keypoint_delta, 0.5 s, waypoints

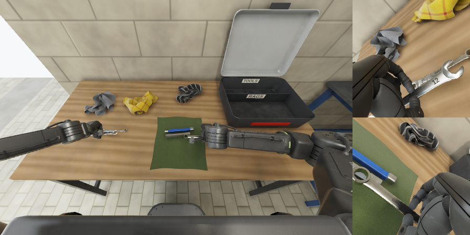R 128 552 310, 0 100 1, 6 -1 100, 3, tips 15 27 90, 15 49 92, 5 37 56, -8 35 50, -18 34 45. L -377 565 335, 0 100 0, 23 0 -97, 1, tips 15 -28 91, 16 -46 92, 5 -38 53, -8 -36 47, -18 -35 43. Base. Head 0 52. Camera 611, 0 79 61, 100 0 0

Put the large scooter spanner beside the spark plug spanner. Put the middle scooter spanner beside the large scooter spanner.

R425503538500499503498499494t500504499i501496498m500500500l500500500 L554498493500500504504500496t501492495i500505498m500500500r500500500l501500501 B500500500
